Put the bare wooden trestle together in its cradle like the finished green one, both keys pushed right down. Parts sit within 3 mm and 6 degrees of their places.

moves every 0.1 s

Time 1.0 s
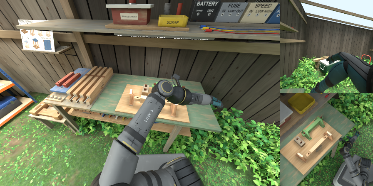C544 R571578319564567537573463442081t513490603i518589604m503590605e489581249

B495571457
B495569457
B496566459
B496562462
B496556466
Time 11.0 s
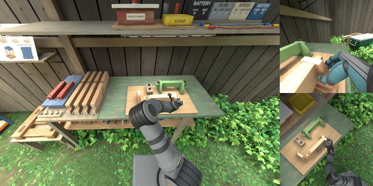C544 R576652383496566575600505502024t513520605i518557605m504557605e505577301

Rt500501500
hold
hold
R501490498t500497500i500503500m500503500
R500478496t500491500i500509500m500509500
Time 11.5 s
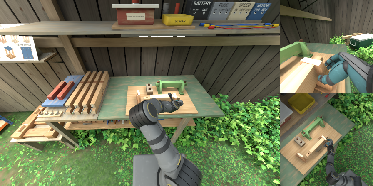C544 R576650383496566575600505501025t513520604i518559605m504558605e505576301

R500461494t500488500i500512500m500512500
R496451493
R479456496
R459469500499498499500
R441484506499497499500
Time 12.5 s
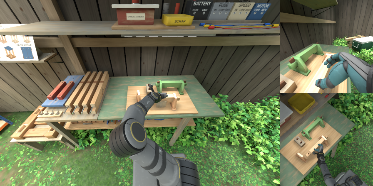C544 R538632386493567574600502508048t513509604i518570605m504569605e494572279

R430497510499496499500
R430497510499495499500
R430497511500495499500
R432499511500495499500
R444508514e490518506
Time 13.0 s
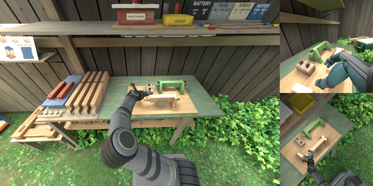C544 R509631390489568573599500514048t513509604i518570605m504569605e487579275

R459518516
R477522516500499500500
R489520512
R497513507500499500500
hold
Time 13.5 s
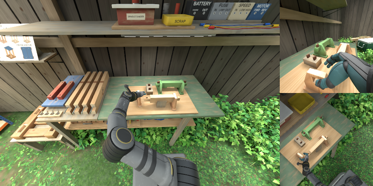C544 R500639395489568572599500515048t513509605i518570605m504569605e484586280

hold
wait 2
R501500501500499500500t500506500i500495500m500495500
R500500501
R500500501500498500500i500495500m500495500
R500501501t500504500m500499500
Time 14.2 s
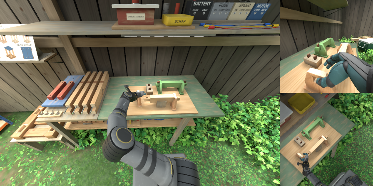C544 R500639395488568572599500517038t513514605i518565605m504565605e484587280

R500506503t501513498i499492499m500496499
R500512506t500503500i499498500m500498500
R500515508t500498500i500501500m500499500
R500515508
R500510506i500502500m500501500
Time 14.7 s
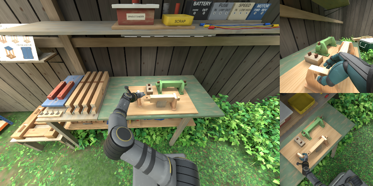C544 R499644397487568572598500517033t513517604i518563605m504563605e484590282

hold
hold
hold
Rt500503500i500498500m500497500
Rt500505500i500496500m500495500
Rt500505500i500496500
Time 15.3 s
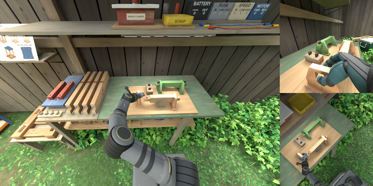C544 R499645398487568572598500518030t513518604i517561605m504560605e484591283

Rt500505500i500496500m500495500
Rt500504500i500496500m500495500
Rt500504500i500496500m500495500
Rt500504500i500496500m500495500
Rt500504500i500496500m500495500
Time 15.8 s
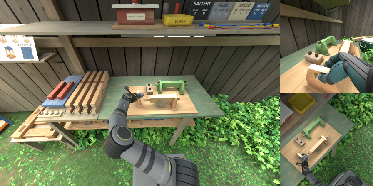C544 R499645398487568572598500518018t513524605i517556605m504554605e484591283

Rt500504500i500496500m500497500
Rt500499500i500496500m499500500
Ri500496500
Rt500507498i500497499m500496499
Rt501521493i500490496m501492497
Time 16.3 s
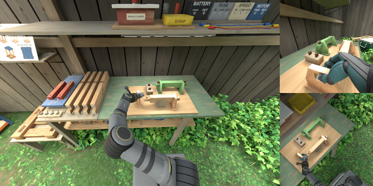C544 R499645398487568572598500518016t513524605i517552605m503552606e484591283

Rt503532487i499484493m501489495
Rt504532485i499482492m500489495
Rm500488495
Rt504530486i500481492
hold
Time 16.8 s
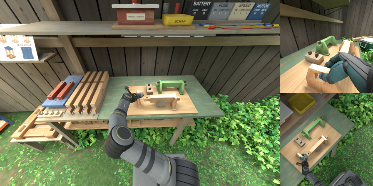C544 R499645398487568572598500518013t513527604i514552605m503552606e484591283

Rm501488494
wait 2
R501496495500502501500
R501493488500504501500
R501494476501507501500
R500497468501509501500
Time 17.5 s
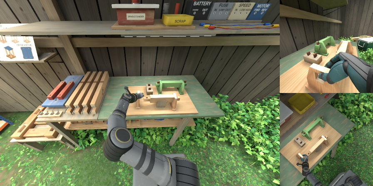C544 R499644394489568573599500514012t514526604i513552604m503551605e483590280

R500502471501509500500t501530486m501490496
R500505479
R501505490500504500500
R501503496
hold
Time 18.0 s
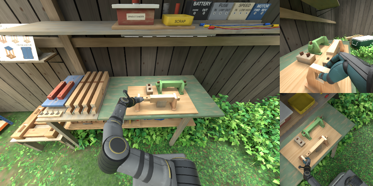C544 R499645386496567574600500506013t513526604i513552605m504551605e481591274

hold
hold
hold
Rt501530486i503480492m500489495
hold
hold
R501500500
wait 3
Rt500519493i503486495m500493497
Rt500503499i501498499m500499499
Rt500499500i500501500m500501500
Rt500499500i499502500m500502500
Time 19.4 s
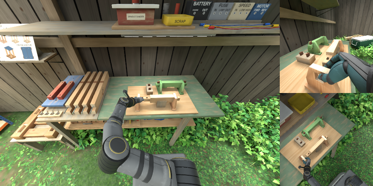C544 R499645386496567574600500505017t513524605i514553605m503553605e481591274

Rt500499500i499502500m500502500
Rt500498500i499503500m500503500
Rt499494500i500506500m500506500
Rt499495500i502504500
Rt499497500
Ri503501501
